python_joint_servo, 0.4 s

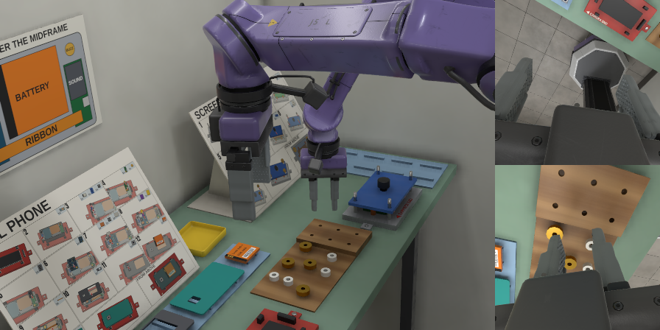R joints 135 -4 3 106 9 -33 95, 482 -212 107, 1 0 -100, -99 -13 0, 32. L joints 152 36 33 89 -13 -102 57, 518 277 394, 0 0 -100, 0 -100 0, 94. Torso joints 796. Base. Camera 328 1031 803, 22 -88 -43, -97 -21 -7
right.servo_j([2.358, -0.071, 0.053, 1.854, 0.165, -0.576, 1.664])
right.gripper.move(0.032)
left.servo_j([2.653, 0.628, 0.577, 1.554, -0.219, -1.773, 0.999])
left.gripper.move(0.094)
torso.move(0.796)
base.move(0.000, 0.000, 0.000)

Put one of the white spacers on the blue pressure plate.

right.servo_j([2.197, -0.214, 0.168, 1.487, 0.186, -0.797, 1.690])
right.gripper.move(0.029)
left.servo_j([2.652, 0.627, 0.577, 1.553, -0.218, -1.773, 0.999])
